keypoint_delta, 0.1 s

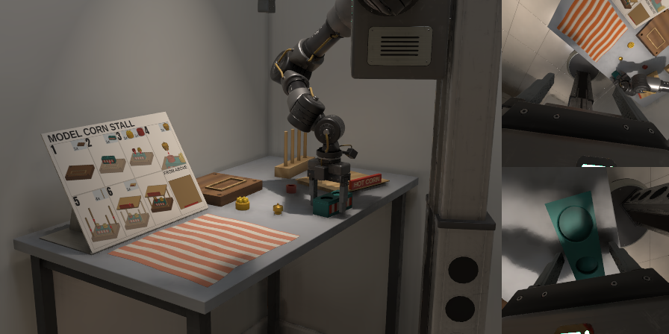R 209 493 1605, 0 100 -1, 75 0 -67, 84. L 34 -26 1328, 0 100 0, 15 0 99, 110. Base. Camera 519, 0 23 97, 100 0 0

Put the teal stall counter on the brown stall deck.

R500500500530500474470500527 L500500500
